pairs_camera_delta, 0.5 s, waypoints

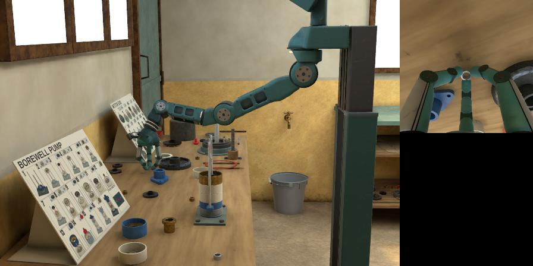R -208 138 2035, 2 98 20, 81 -13 57, 16, tips 0 -16 152, 14 8 152, -14 8 152. Base. Camera 565, -2 -98 -20

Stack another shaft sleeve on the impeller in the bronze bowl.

position x=+22 y=-47 z=-83 rotation rx=-0.2 ry=-14.1 rz=-3.1 grip=-15 thumb thumb_x=+0 thumb_y=+10 thumb_z=-5 index index_x=-13 index_y=-8 index_z=-7 middle middle_x=+14 middle_y=-8 middle_z=-8 | base forward=+0 left=+0 turn_left=+0.0
